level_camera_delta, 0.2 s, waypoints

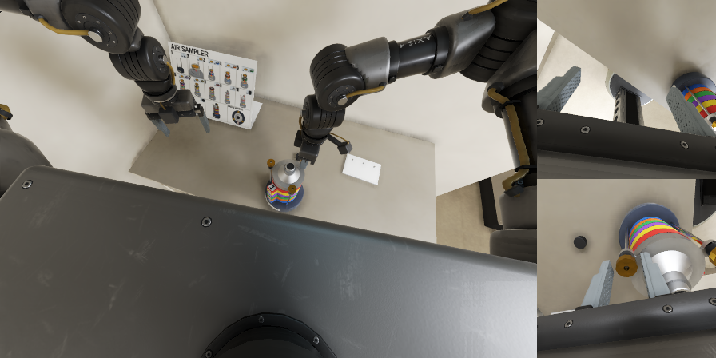R 118 506 287, 1 100 0, -32 0 -95, 36. L -245 433 348, 0 100 0, 99 0 10, 110. Base. Camera 750, 0 92 40, 100 0 0

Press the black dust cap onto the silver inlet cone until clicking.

R500488501500500500516 L500500500 B500500500
